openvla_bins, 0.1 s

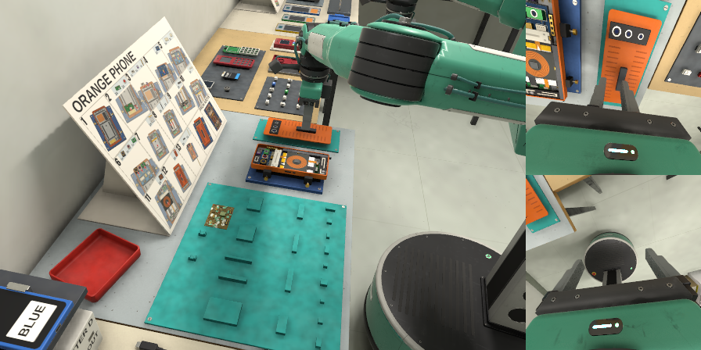R 328 -304 1087, -5 76 64, 34 -59 73, 110. L 110 -134 1023, -5 77 64, 19 -62 76, 26. Base. Camera 1406, 6 -76 -64

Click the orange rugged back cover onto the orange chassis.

128 128 128 128 128 128 255 128 129 133 128 128 128 60 128 128 128
